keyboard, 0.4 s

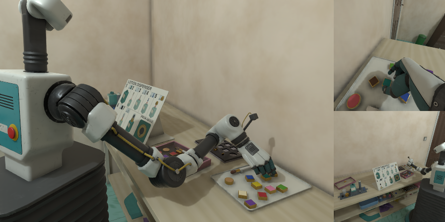R 380 491 815, 47 86 20, 39 0 -92, 22, tips 15 21 124, 15 73 125, 6 43 74, -10 40 66, -21 39 59. Base. Camera 534, 0 30 95, 100 -1 0

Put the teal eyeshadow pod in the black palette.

> a1 f12 w1
